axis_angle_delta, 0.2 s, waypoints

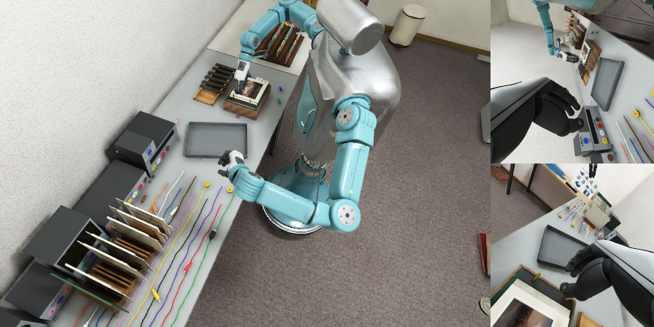R 383 -227 158, -3 3 -100, 49 87 2, 22, tips 15 30 124, 24 67 125, 6 66 125. L 484 297 285, 57 -28 -78, 24 96 -17, 15, tips 15 -32 124, 24 -62 125, 6 -62 125. Base. Camera 480 830 1110, -8 -55 -83, -100 6 5

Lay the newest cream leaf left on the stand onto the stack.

right position: 0.8 0.9 2.2; rotation: 0.38 0.35 -0.85 7.0; gripper: 2.1; thumb: 0.0 -0.2 0.0; index: 0.0 -0.1 -0.1; middle: 0.0 -0.1 0.0
left position: 3.2 0.6 -3.3; rotation: 0.62 0.77 0.12 8.1; gripper: 1.5; thumb: 0.0 0.0 0.0; index: 0.0 0.0 0.0; middle: 0.0 0.0 0.0
base: 0.0 0.0 0.0
